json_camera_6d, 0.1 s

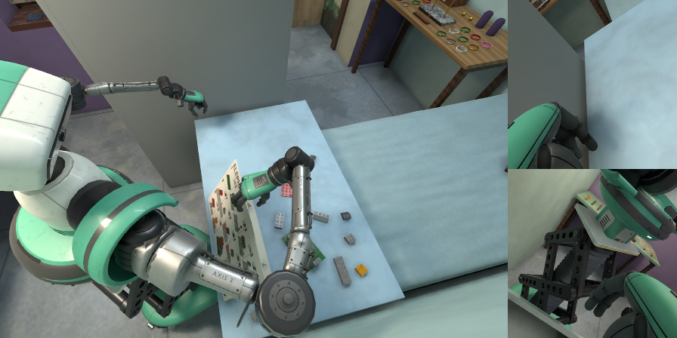R -12 111 729, -17 56 81, -96 10 -27, 44, tips 15 17 124, 23 76 125, 7 77 126, -10 40 65, -21 39 59. L -262 -274 1157, 2 53 85, -87 43 -25, 14, tips 15 -27 124, 15 -67 125, 7 -43 74, -10 -40 66, -21 -39 60. Base. Camera 1697, -3 -53 -85
{"right": {"position": [-0.012, 0.111, 0.729], "rotation": [0.236, 0.821, -0.520, -0.957, 0.103, -0.272], "gripper": 0.044, "thumb": [0.015, 0.017, 0.124], "index": [0.023, 0.076, 0.125], "middle": [0.007, 0.077, 0.126], "ring": [-0.010, 0.040, 0.065], "little": [-0.021, 0.039, 0.059]}, "left": {"position": [-0.262, -0.274, 1.157], "rotation": [0.499, 0.729, -0.468, -0.866, 0.433, -0.249], "gripper": 0.014, "thumb": [0.015, -0.027, 0.124], "index": [0.015, -0.067, 0.125], "middle": [0.007, -0.043, 0.074], "ring": [-0.010, -0.040, 0.066], "little": [-0.021, -0.039, 0.060]}, "base": [0.000, 0.000, 0.000]}

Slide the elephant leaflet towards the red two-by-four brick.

{"right": {"position": [-0.013, 0.114, 0.733], "rotation": [0.233, 0.822, -0.520, -0.956, 0.097, -0.275], "gripper": 0.045, "thumb": [0.015, 0.017, 0.125], "index": [0.023, 0.077, 0.125], "middle": [0.007, 0.077, 0.126], "ring": [-0.010, 0.040, 0.066], "little": [-0.021, 0.039, 0.059]}, "left": {"position": [-0.262, -0.274, 1.157], "rotation": [0.499, 0.729, -0.469, -0.866, 0.433, -0.248], "gripper": 0.014, "thumb": [0.015, -0.026, 0.124], "index": [0.015, -0.067, 0.125], "middle": [0.006, -0.044, 0.074], "ring": [-0.010, -0.041, 0.065], "little": [-0.021, -0.039, 0.059]}, "base": [0.000, 0.000, 0.000]}
